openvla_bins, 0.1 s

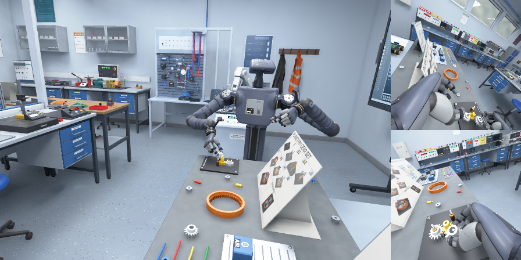R 138 132 1342, 54 79 -28, -66 19 -73, 13, tips 15 26 125, 15 64 125, 7 44 65, -10 42 57, -21 41 52. L 415 -53 1228, -89 38 27, 18 -27 95, 21, tips 15 -22 124, 15 -72 125, 7 -44 74, -9 -40 66, -22 -39 59. Base. Camera 562, 3 -96 -28

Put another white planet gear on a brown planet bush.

128 130 129 128 128 128 0 128 129 128 128 127 128 128 128 128 128 128 128 128 129 127 128 128 128 128 128 128 57 128 128 128 128 128 128 128 128 128 128 128 128 128 128 128 128 128 128
